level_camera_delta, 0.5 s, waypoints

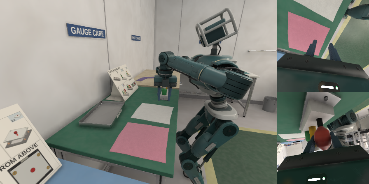R 276 384 1298, 29 57 -77, 93 1 36, 48. L 133 272 671, -1 100 1, 99 1 -14, 41. Base. Camera 1324, 0 33 94, 100 1 0

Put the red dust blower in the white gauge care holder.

R500510500500500500490 L500500500 B500500500
